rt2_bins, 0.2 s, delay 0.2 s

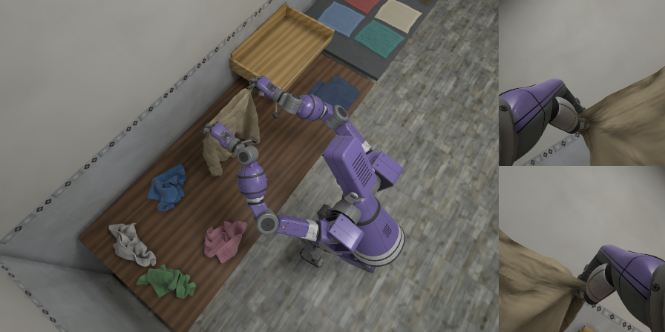R 761 -80 470, 77 -1 -63, 63 0 77, 0, tips 13 35 124, 21 48 125, 5 48 125, -12 47 122. L 761 206 472, 77 0 -63, -63 0 -77, 0, tips 16 -38 125, 22 -50 126, 4 -49 126, -12 -47 122. Base. Camera 235 647 1583, 24 -33 -91, -79 -61 2

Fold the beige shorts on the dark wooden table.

0 144 133 114 128 122 128 255 128 128 128 128 128 128 128 128 128 128 128 128 143 133 114 128 123 128 255 128 128 128 128 128 128 128 128 128 128 128 128 128 128 128
